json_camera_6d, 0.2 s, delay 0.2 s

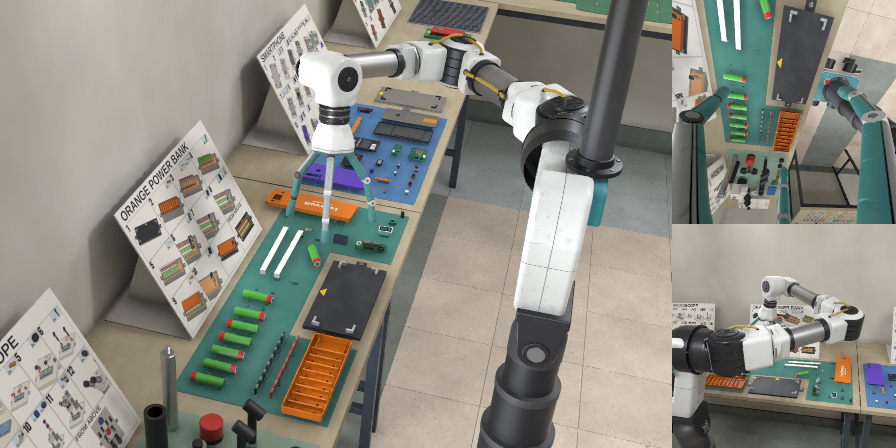R -14 -3 1843, -5 95 32, 82 22 -52, 175, tips 0 -96 200, 83 48 200, -83 48 200. Base. Camera 1227, 6 -83 -55
{"arm": {"position": [-0.014, -0.003, 1.843], "rotation": [0.567, -0.232, 0.791, 0.822, 0.219, -0.525], "gripper": 0.175, "thumb": [0.000, -0.096, 0.200], "index": [0.083, 0.048, 0.200], "middle": [-0.083, 0.048, 0.200]}, "base": [0.000, 0.000, 0.000]}

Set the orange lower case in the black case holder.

{"arm": {"position": [-0.026, 0.043, 1.797], "rotation": [0.384, -0.393, 0.836, 0.923, 0.202, -0.329], "gripper": 0.175, "thumb": [0.000, -0.096, 0.200], "index": [0.083, 0.048, 0.200], "middle": [-0.083, 0.048, 0.200]}, "base": [0.000, 0.000, 0.000]}
